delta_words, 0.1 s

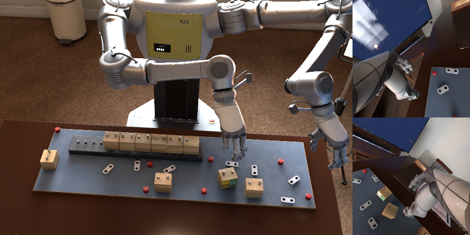R 171 913 755, 2 100 -4, 22 -5 -97, 59, tips 12 13 134, 26 88 136, 7 89 136, -11 44 71. L 456 979 770, 0 100 0, -58 0 81, 60, tips 12 -13 134, 25 -89 135, 7 -89 136, -11 -43 71. Base. Camera 1116, 0 72 69, 100 -1 0

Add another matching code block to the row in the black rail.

R right 2 down 7 away 8 tipaway 3 ccw 1 tipleft 1 open 1t500500500i500500500m500501500r500499499 L right 0 open 1t500500500i500500500m500500500r500500500 B500500500
